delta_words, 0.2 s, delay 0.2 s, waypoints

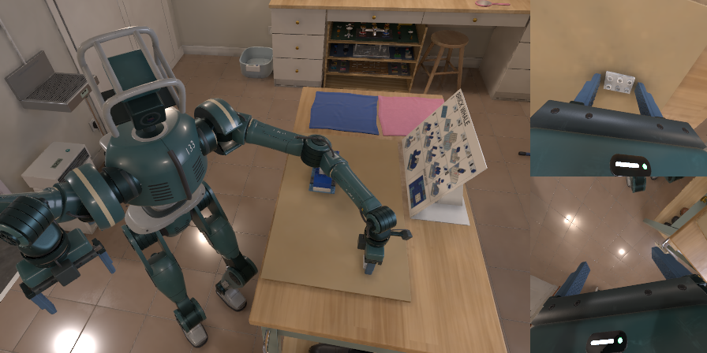R -392 630 338, 0 100 0, 73 0 68, 110. L 268 985 589, 0 100 1, -20 1 -98, 62. Base. Camera 1008, -4 71 70, 100 5 0

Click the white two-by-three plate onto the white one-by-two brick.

R away 1 L right 0 ccw 1 close 40 B500499500
